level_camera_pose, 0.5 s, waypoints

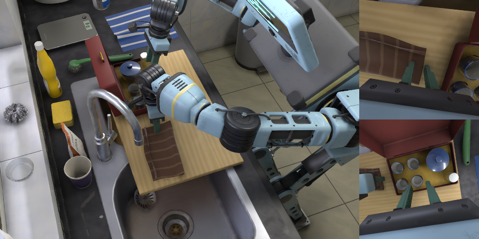R -109 1005 1071, -24 97 -9, -33 0 94, 34. L -92 1113 887, 2 100 -5, -22 5 98, 26. Base. Camera 1141, -1 77 63, 100 1 0
R473751518476597491467500594034 L477778472502600495478505598026 B500500500

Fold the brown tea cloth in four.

L478779468502600494478507597015
